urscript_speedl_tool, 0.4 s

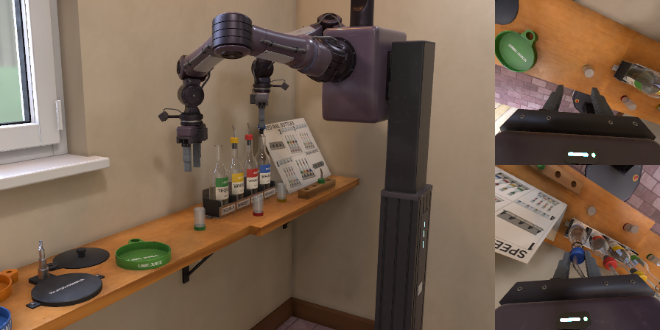R 54 208 1868, -1 100 1, -3 1 -100, 27. L -164 283 1435, 0 100 0, 31 0 95, 54. Base. Camera 496, 0 19 98, 100 0 0

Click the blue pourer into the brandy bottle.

speedl(in_tool([0.004, 0.001, 0.025, -0.02, 0.02, 0.00]), a=5) # right
rq_move(255) # right
speedl(in_tool([0.000, -0.001, 0.000, 0.00, 0.00, 0.00]), a=5) # left
rq_move(131) # left
set_base([0.000, 0.000, 0.000])
